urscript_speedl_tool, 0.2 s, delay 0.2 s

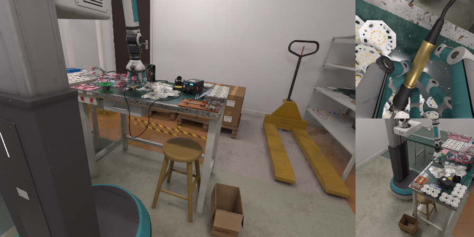R -231 243 1041, 1 100 3, -62 -2 78, 31, tips 0 -20 147, 43 -12 148, 7 12 150, -22 30 147, -21 -9 147. Base. Camera 1047, 2 39 92, 100 -6 0

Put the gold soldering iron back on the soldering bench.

speedl(in_tool([-0.002, 0.001, 0.055, 0.00, 0.00, 0.00]), a=5)
rq_move(228)
set_thumb([0.000, 0.000, 0.000])
set_index([0.000, 0.000, 0.000])
set_middle([0.000, 0.000, 0.000])
set_ring([0.000, 0.000, 0.000])
set_little([0.000, 0.000, 0.000])
set_base([0.000, 0.000, 0.00])
